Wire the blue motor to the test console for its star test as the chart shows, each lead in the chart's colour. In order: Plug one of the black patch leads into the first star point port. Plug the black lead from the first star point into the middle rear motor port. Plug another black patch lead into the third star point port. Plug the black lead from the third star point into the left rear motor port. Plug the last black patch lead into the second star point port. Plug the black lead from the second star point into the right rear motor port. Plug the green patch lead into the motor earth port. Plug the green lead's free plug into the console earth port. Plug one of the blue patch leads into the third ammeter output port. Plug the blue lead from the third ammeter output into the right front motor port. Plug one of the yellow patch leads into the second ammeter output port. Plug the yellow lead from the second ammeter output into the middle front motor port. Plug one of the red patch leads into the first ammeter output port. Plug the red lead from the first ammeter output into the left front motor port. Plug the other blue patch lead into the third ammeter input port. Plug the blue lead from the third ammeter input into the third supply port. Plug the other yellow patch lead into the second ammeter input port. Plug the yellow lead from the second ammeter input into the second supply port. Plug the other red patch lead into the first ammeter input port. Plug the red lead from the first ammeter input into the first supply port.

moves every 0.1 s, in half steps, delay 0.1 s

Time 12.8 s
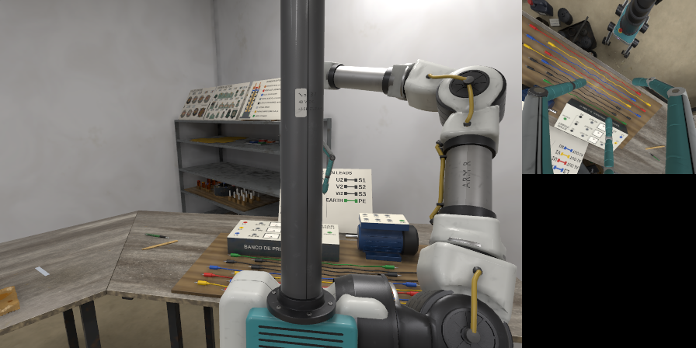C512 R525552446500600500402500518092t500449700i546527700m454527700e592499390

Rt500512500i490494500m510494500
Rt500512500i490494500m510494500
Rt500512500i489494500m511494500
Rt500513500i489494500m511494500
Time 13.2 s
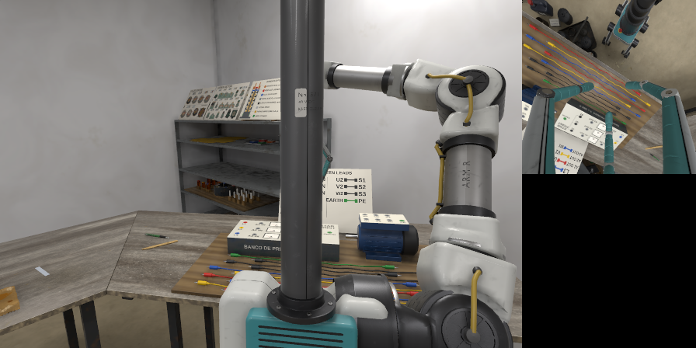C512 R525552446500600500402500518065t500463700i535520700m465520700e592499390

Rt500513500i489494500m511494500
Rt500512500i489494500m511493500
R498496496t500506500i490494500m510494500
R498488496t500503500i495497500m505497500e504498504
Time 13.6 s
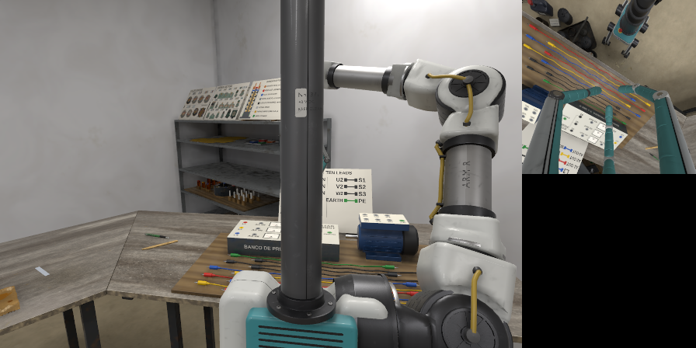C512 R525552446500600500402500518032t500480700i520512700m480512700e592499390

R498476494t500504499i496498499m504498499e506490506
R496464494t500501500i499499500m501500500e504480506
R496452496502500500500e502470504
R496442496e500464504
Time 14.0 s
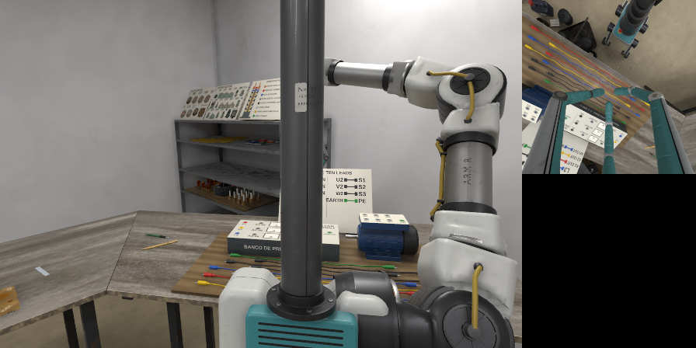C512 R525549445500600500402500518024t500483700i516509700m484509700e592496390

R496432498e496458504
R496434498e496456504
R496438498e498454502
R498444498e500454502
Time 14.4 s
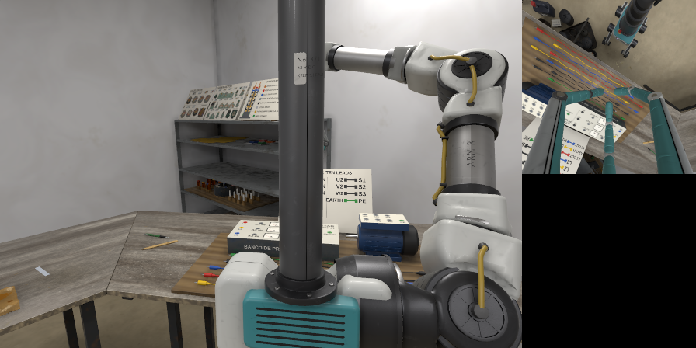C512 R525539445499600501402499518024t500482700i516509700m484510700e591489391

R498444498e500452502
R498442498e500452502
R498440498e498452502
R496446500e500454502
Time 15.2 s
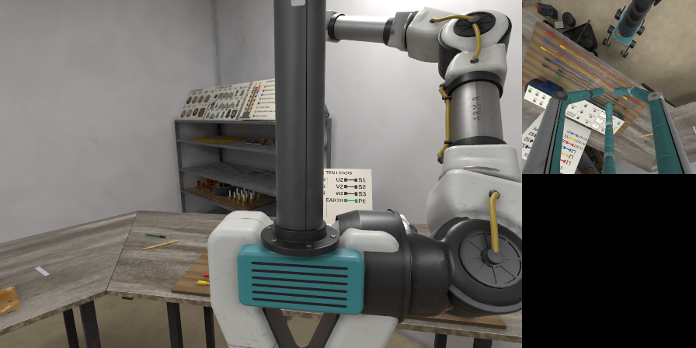C512 R525521446500600500402499518024t500482700i516509700m484510700e591474391

R498442498e502450504
R498444498e502452504
R498446498e502454506
R496446498e502454506
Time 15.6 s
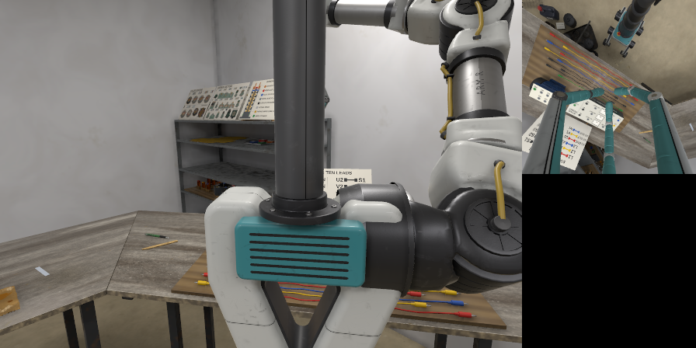C512 R525513446500600500402499518024t500482700i516509700m484510700e591466391

R496444498e502454506
R496446498e502454506
R496448498e502454506
R496446498e502454508
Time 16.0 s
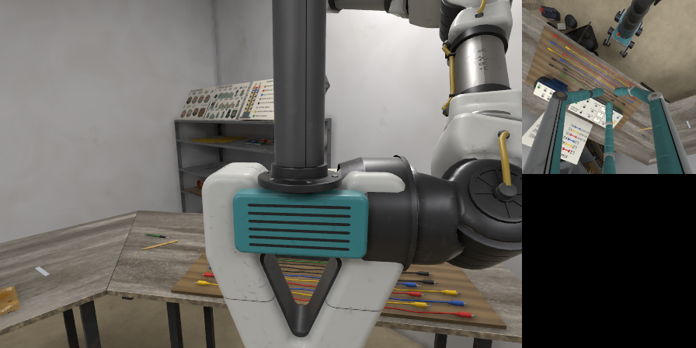C512 R525504446500600500402499518024t500482700i516509700m484510700e591459392

R498444500e502454508
R498444500e504454508
R498444498e504454510
R496448498e506456510
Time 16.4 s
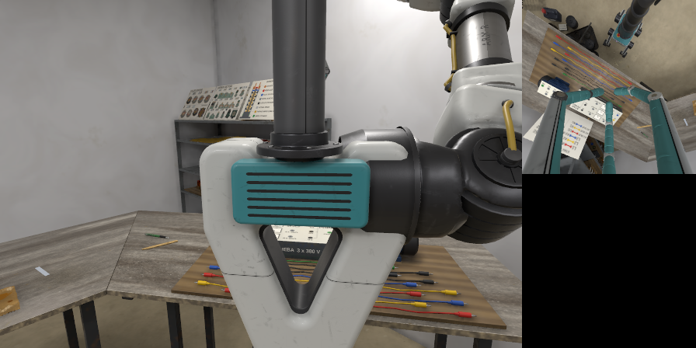C512 R525496446500600500402500518024t500482700i516509700m484510700e591451393

R496454496e508458512
R496468498e508470512
R498480498e508486512
R498490498498500500500e504498508
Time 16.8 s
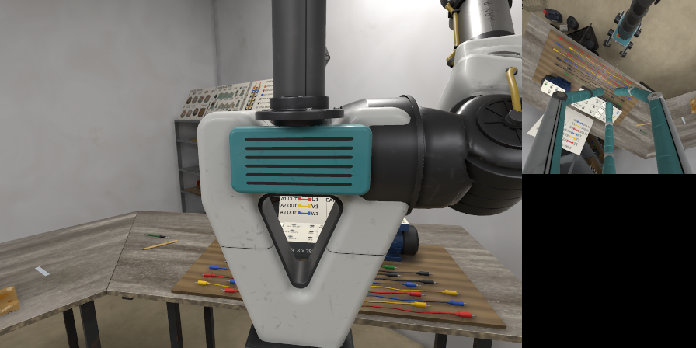C512 R525490446500600500402500518024t500482700i516509700m484510700e592446394

hold
hold
hold
B501502500
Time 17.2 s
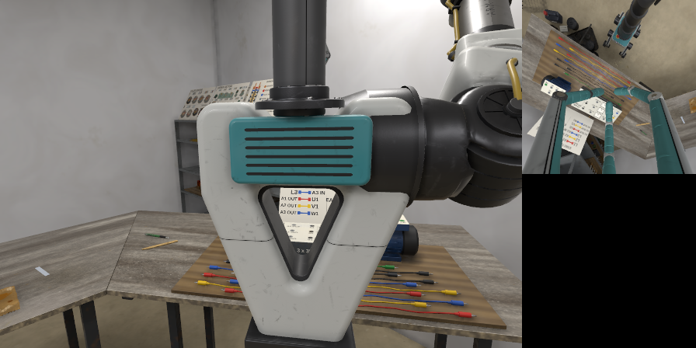C512 R525489446499600500402500518024t500482700i516509700m484510700e592446395

B504508498
B509519496
B516531494
B521542492
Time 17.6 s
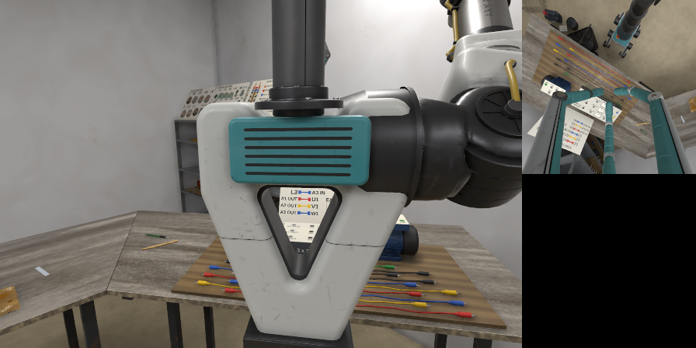C512 R523489449499600500402499519024t500482700i516509700m484510700e585445399

B525550490
B528556489
B531559488
B532560487
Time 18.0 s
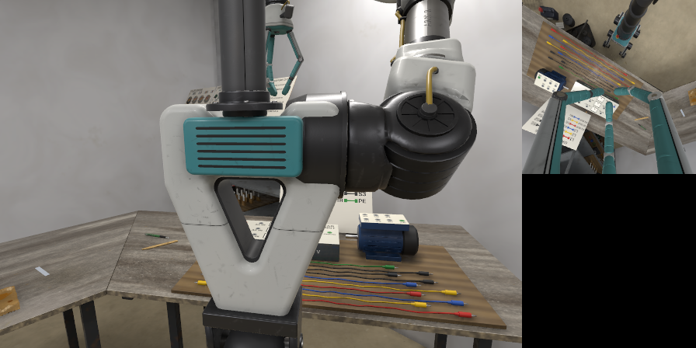C512 R505489463500600500402500521024t500482700i516509700m484510700e566445412

B531559488
B529555489
B527550490
B523543491
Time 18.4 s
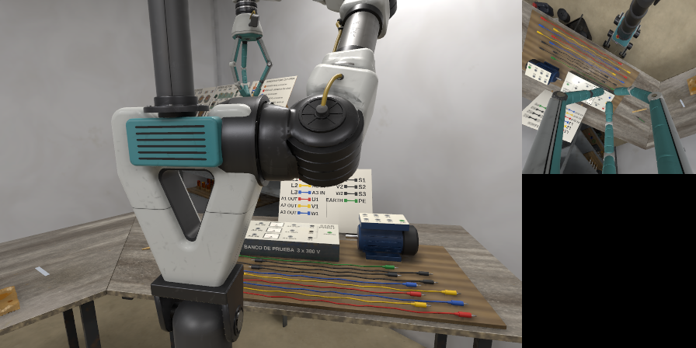C512 R488489480500600499403500524024t500482700i516509700m484510700e551446425

B518534493
R504498494 B512524495
B506512498
hold
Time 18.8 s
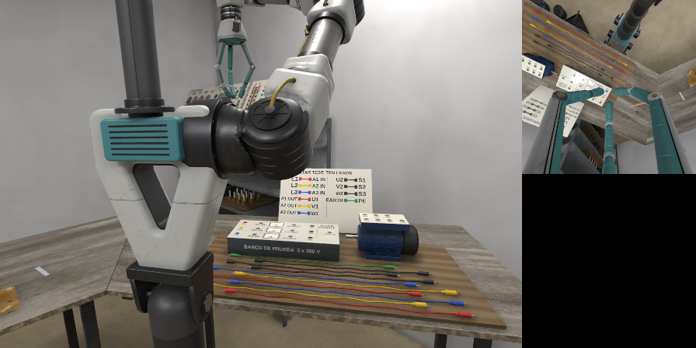C512 R479489490500600499404500526024t500482700i516509700m484510700e543446431

hold
hold
hold
hold
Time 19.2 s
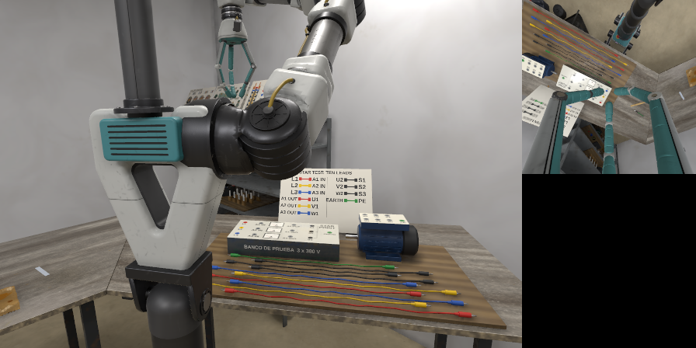C512 R482489488499600500404499526024t500482700i516509700m484510700e544446431

hold
hold
hold
hold
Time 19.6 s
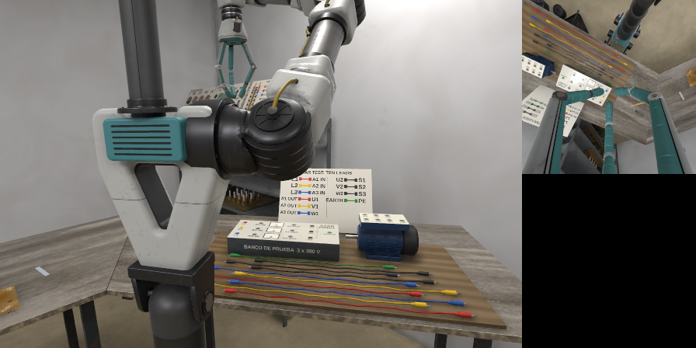C512 R480489489500600500403500526024t500482700i516509700m484510700e542446432

hold
R498498498
hold
R490502496500498502500
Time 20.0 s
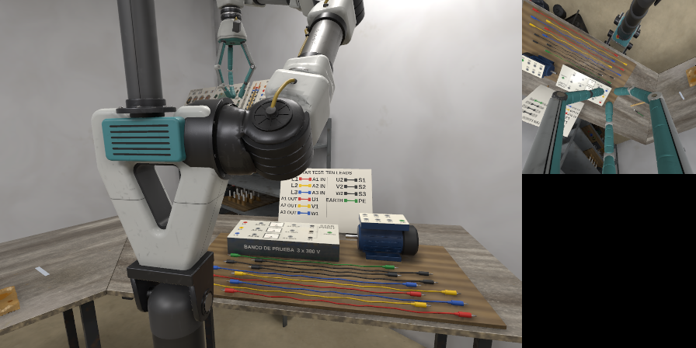C512 R480489489499600500404500526024t500482700i516509700m484510700e543446432

R484504496498494506500
R476510495498488510500
R470514495496482514500
R460518493496476520500
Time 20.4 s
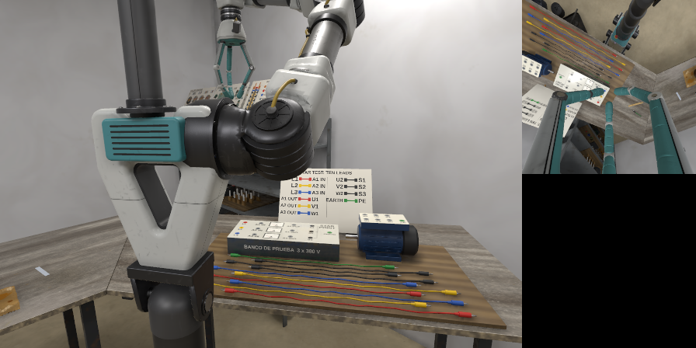C512 R478490488496600499403497523024t500482700i516509700m484510700e544447433

R452520491495472526500
R442522487495468532500
R436520481495464536500
R429518478495460542500
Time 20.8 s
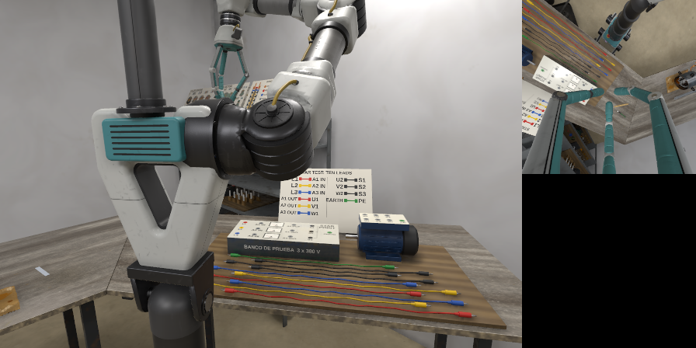C512 R470493487483598495402483508024t500482700i516509700m484510700e547453437

R425512472497458548500
R421506468497456554500e541572529
R421496464499456560500e543578527
R423484462499456566500e543586527
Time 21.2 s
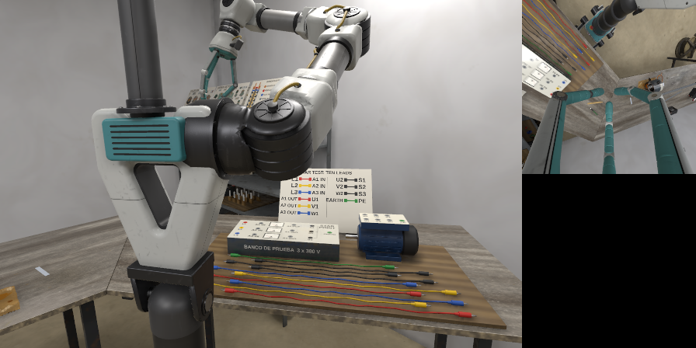C512 R458495482461591486410459487024t500482700i516509700m484510700e552463442

R427470458502458572500e547596525
R433458457504460578500e547604523
R445442459506466582500
R457430461508470586500
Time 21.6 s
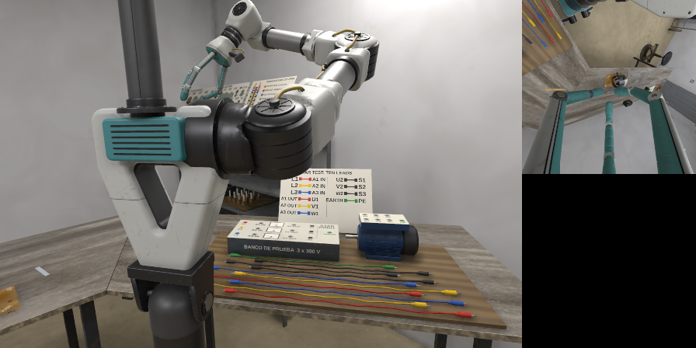C512 R445489476434571475437429468024t500482700i516509700m484510700e559478445

R475416467510476590500e550626507
R493406474512484592500e550632499
R514398484512492594500e548634491
R534394493510500594500e548640483
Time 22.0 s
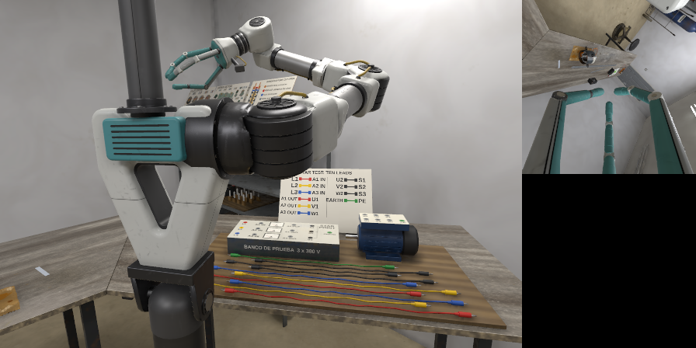C512 R440474470412535468480412457024t500482700i516509700m484510700e566497446

R552392509504510594500e543640475
R571394528488520594500e541642465
R577408558460526589500e537638457
R568436593426524576500e529620457
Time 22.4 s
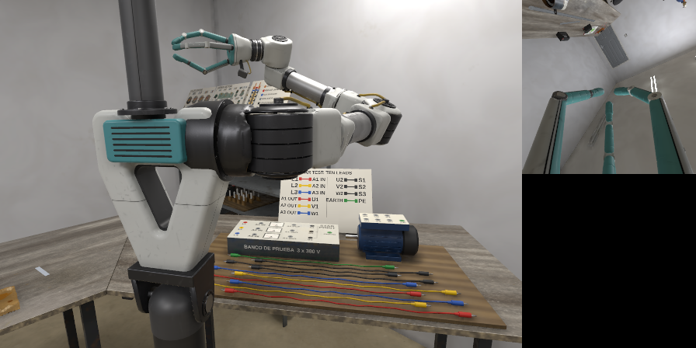C512 R448454472404488474523413456024t500482700i516509700m484510700e572518442

R543484623395516556500e519596464
R507540646371504539500e509572474
R475596657354494523500e506554480
R449650655342486513500e502542486
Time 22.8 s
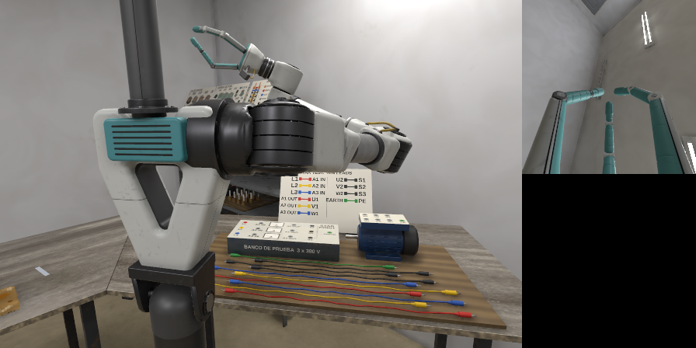C512 R456449493413452500548413502024t500482700i516509700m484510700e574530438

R429702642336482506500e502532488
R417752618330482498500e502526490
R406798586328484488500e500520494
R405832550329488476500e496518498
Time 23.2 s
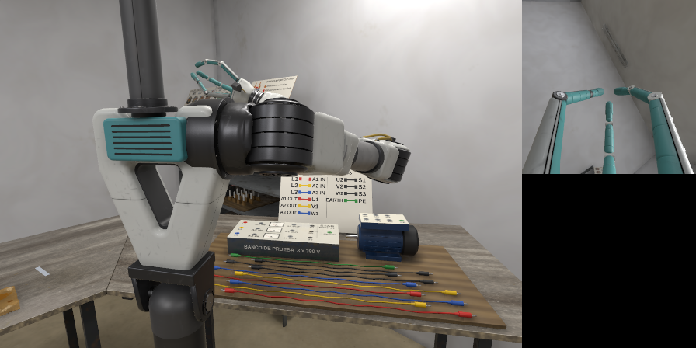C512 R446480517413463531547449572024t500482700i516509700m484510700e574535437

R416834514345494463500e490510506
R436810487369498451500e484502514
R459764475397500442500e480494522
R481716476421502438500e473488531
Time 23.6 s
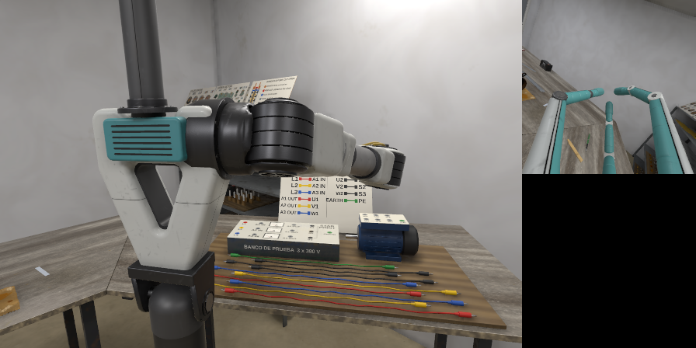C512 R434534522409510540541511591024t500482700i516509700m484510700e571538438

R504674482441502435500e467490535
R520640488455502433500e463490537
R534614493465502435500e465488535
R544592493471500437500e463488535
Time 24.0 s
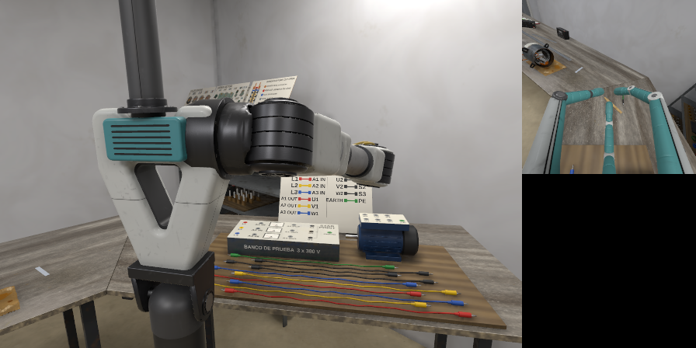C512 R435566519420551530548526584024t500482700i516509700m484510700e565537444

R552578493473500439500e463490533
R556564487475498443500e463492531
R558552483475498445500e463490531
R560540481477498448500e465494527
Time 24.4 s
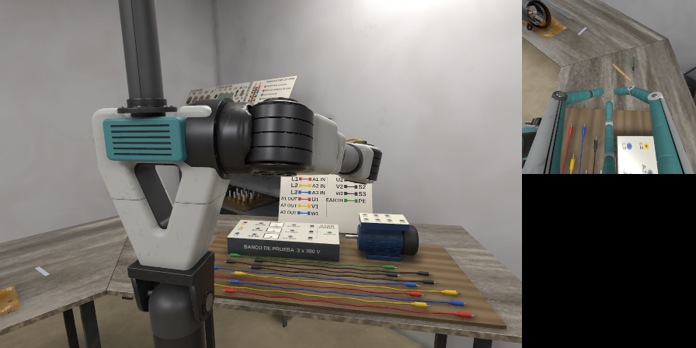C512 R444580517440578521555521581024t500482700i516509700m484510700e560536449

R560530479477498450500e467492525
R558524477479498454500e465494525
R556516477481496456500e470492521
R552508477481496460500e472494519
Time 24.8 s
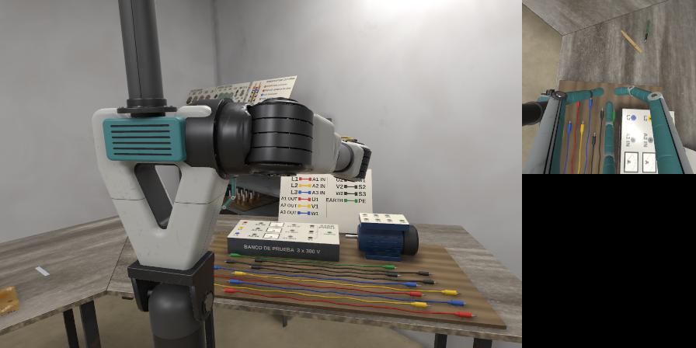C512 R455586513462592510559516579024t500482700i516509700m484510700e554535452

R550502477483496464500e474494517
R546498477483496468500e474494517
R540496479485498472500e480496512
R536494481487498474500e482496510
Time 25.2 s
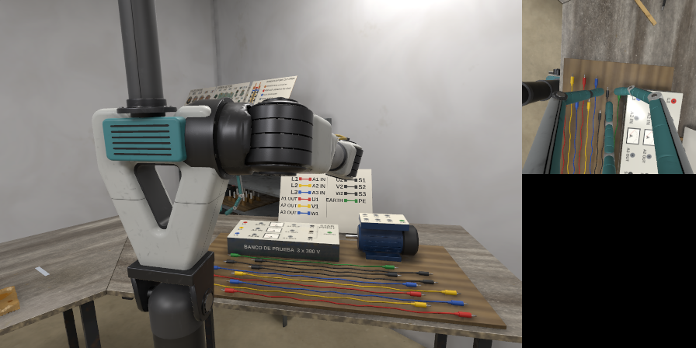C512 R465588509480598500560512579024t500482700i516509700m484510700e550534455

R528492483490498478500e482496510
R524492487492498482500e486496508
R518492490494498486500e490498506
R512494492496498490500
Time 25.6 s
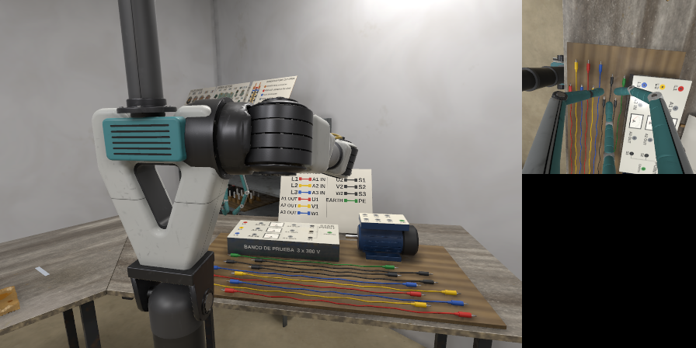C512 R471587507491599494560510579024t500482700i516509700m484510700e548534456

R506496494
hold
hold
R498498498
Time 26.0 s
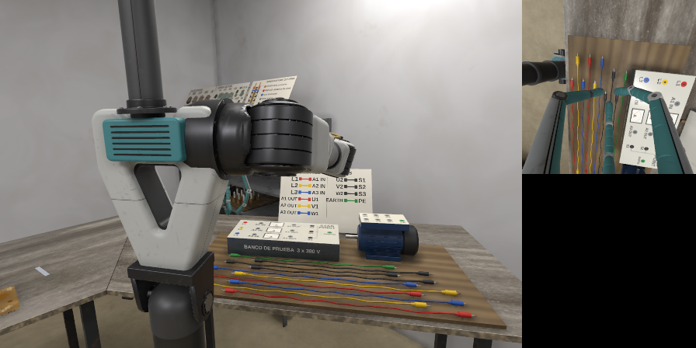C512 R472587506494600493560509579024t500482700i516509700m484510700e548534457

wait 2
R516508492496512508500e532498483
R534520485494524516500e561500465
R552528479491534524500e583514446
R556532477491538528500e587530434
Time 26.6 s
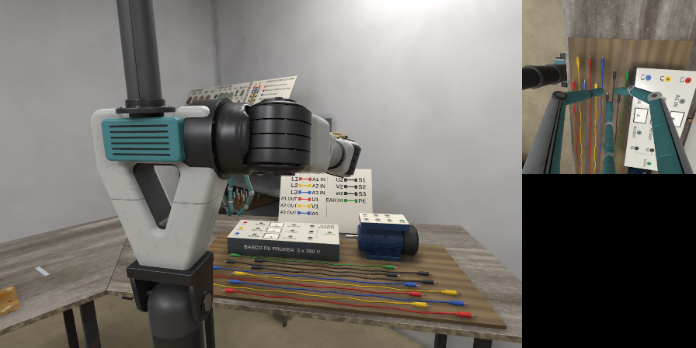C512 R476589504487599491567515573024t500482700i516509700m484510700e555534453

R554530479491538528500e580538430
R552530479491538528500e574538428
R548530481489538528500e568542424
R548532479489538528500e562552419
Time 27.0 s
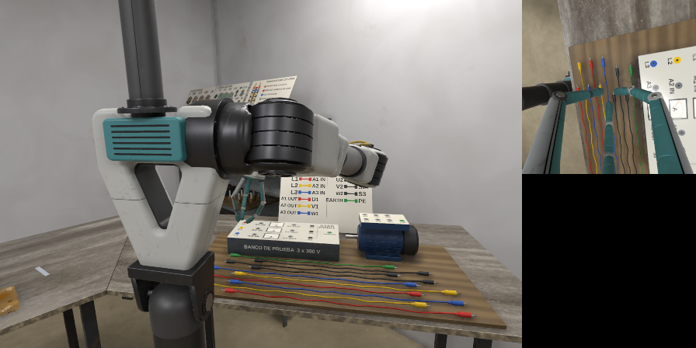C512 R483594501470595490577530557024t500482700i516509700m484510700e567540442

R546532481489540528500e556552417
R546532481489540528500
R546534481489540528500
R544534481491538528500
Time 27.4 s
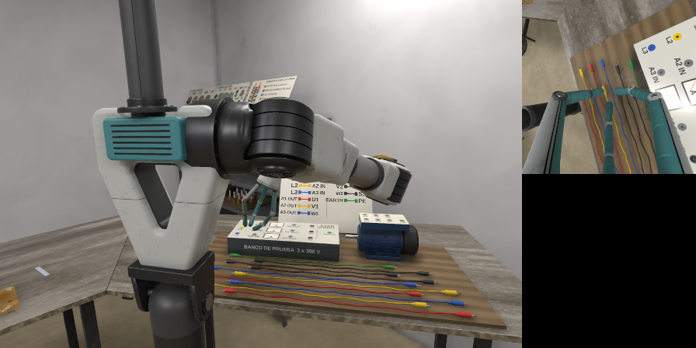C512 R490599499454588493581545537024t500482700i516509700m484510700e575547429

R544538481491538528500
R542538481491538528500
R542542481491540528500
R540544479491540528500
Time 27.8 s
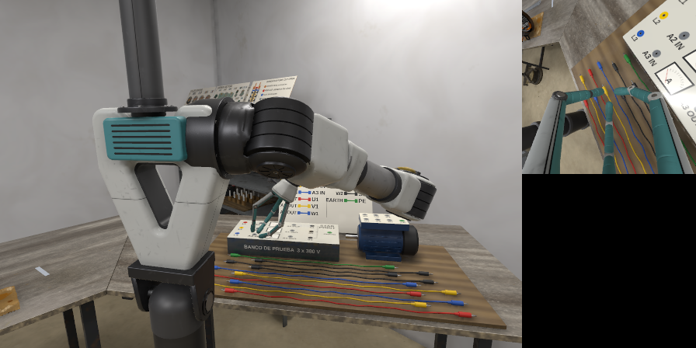C512 R496604496440580499579559518024t500482700i516509700m484510700e582552415

R538548481491540528500
R534550479489538528500
R530556481489538528500
R526562483491536528500
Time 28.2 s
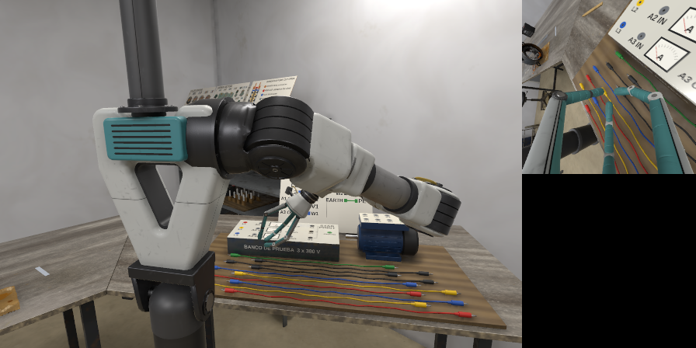C512 R501612494429570509570571498024t500482700i516509700m484510700e586555402

R520568488492530522500
R514572490496520514500
R504564492
R498554496
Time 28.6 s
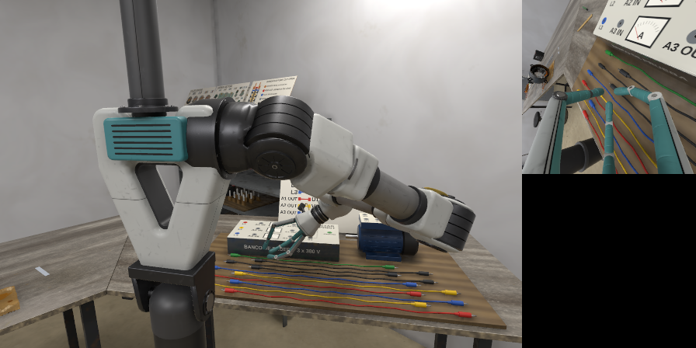C512 R504622493424563517562578487024t500482700i516509700m484510700e586559395

R494534498
hold
hold
hold
